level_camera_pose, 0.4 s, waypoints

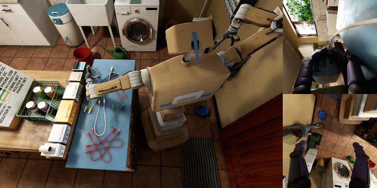R 594 824 851, 0 100 0, -97 0 -24, 126, tips 0 -74 146, 0 74 147. L -502 1027 825, -26 11 96, 5 99 -10, 7, tips 0 11 146, 0 -12 146. Base. Camera 1077, -3 88 48, 100 3 0
R648706463500600500403500476126t500500500i500500500 L375757456474511596505599490007t500500500i500500500 B500500500

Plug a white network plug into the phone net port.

L375756453476524594507597477013t500503499i500497500
